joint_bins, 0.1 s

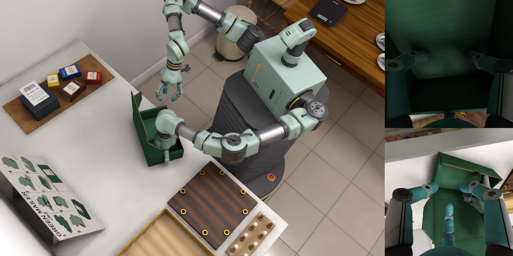R joints 117 51 -107 123 120 -82 25, 460 -193 168, 25 19 -95, 32 91 27, 45, tips 0 -30 147, 26 15 147, -27 15 147. L joints 92 1 -104 68 -114 96 -132, 554 -26 18, 2 6 -100, -98 -19 -3, 78, tips 0 43 146, 39 -25 145, -47 -23 147. Torso joints 259. Base. Camera 953 569 1489, -33 -38 -86, -86 50 11

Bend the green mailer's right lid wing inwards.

123 120 125 118 130 122 119 80 128 128 128 128 128 128 128 128 128 128 128 128 128 128 128 128 137 128 128 128 128 128 128 128 128 128 128 128 128 128
